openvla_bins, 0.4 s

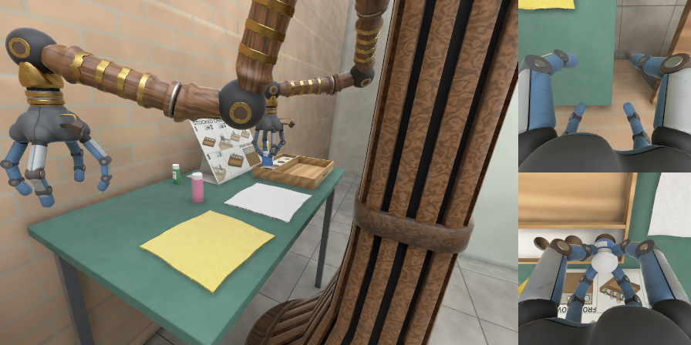R 43 -95 1146, -4 95 30, -96 4 -27, 44, tips 0 -31 178, 31 0 178, 0 32 178, -32 0 178. L -450 31 556, -4 95 30, 26 30 -92, 130, tips 0 75 179, 74 0 179, 0 -75 179, -74 0 179. Base. Camera 378, 4 -95 -31

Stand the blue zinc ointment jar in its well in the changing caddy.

128 132 129 128 128 128 38 128 128 128 128 128 128 128 128 128 128 128 128 128 128 128 128 128 128 170 128 128 128 128 128 128 128 128 128 128 128 128 128 128 128
